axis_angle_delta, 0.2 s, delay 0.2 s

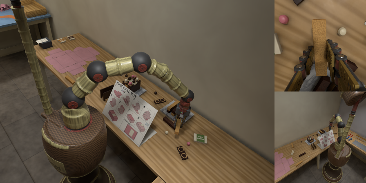R 500 -509 101, -1 0 -100, -27 96 0, 27. Base. Camera -511 -721 1222, 66 38 -65, 54 -84 7

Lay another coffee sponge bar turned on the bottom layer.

position: 9.9 2.6 0.9; rotation: 0.01 -0.03 -1.00 18.1; gripper: 2.7
base: 0.0 0.0 0.0
